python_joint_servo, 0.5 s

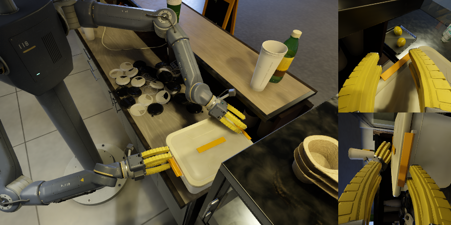R joints 27 29 -34 100 -123 24 -120, 699 -90 186, 72 70 -6, -3 -5 -100, 52. L joints 91 20 -123 68 30 -46 -39, 919 183 196, 91 0 -42, 16 -93 34, 55. Camera 854 -445 905, -26 59 -76, 91 42 1
right.servo_j([0.465, 0.501, -0.586, 1.747, -2.139, 0.418, -2.096])
right.gripper.move(0.052)
left.servo_j([1.586, 0.357, -2.153, 1.194, 0.519, -0.795, -0.676])
left.gripper.move(0.055)

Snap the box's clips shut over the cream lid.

right.servo_j([0.538, 0.483, -0.559, 1.791, -2.381, 0.661, -1.958])
right.gripper.move(0.057)
left.servo_j([1.586, 0.357, -2.153, 1.193, 0.521, -0.796, -0.676])
